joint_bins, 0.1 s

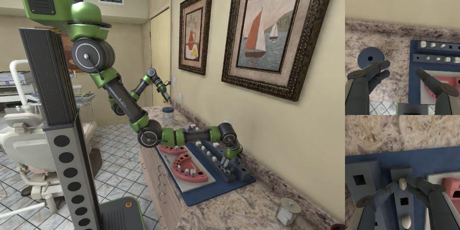R joints 21 25 72 14 -63 156, 637 -414 59, -7 0 -100, -100 -1 7, 18, tips 0 -18 145, 12 16 146, -12 17 147. L joints 11 9 126 48 -108 93, 550 219 267, 50 0 -87, -2 -100 -1, 52, tips 0 35 145, 12 -34 147, -12 -34 147. Torso joints 721. Base. Camera 108 -921 634, 35 86 -37, 93 -38 1

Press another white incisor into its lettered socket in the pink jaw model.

128 128 127 128 129 128 20 128 129 128 128 127 128 128 127 128 128 128 128 128 128 128 106 128 128 128 128 128 128 128 128 128 128 128 128 128
